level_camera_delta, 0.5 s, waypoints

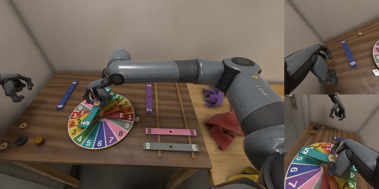R -188 418 337, -5 95 -30, -93 6 35, 12, tips 17 27 107, 26 67 109, 6 45 64, -14 43 57. L -500 392 374, 14 99 0, 21 -3 -98, 24, tips 17 -18 108, 26 -74 109, 6 -43 75, -13 -40 66. Base. Camera 525, 0 72 69, 100 0 0

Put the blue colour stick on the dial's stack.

R500499501500501501511t500492500i500507500m500499507r500498506 L528529540502442495501t501500500i500501500m500500500r500500500 B500500500
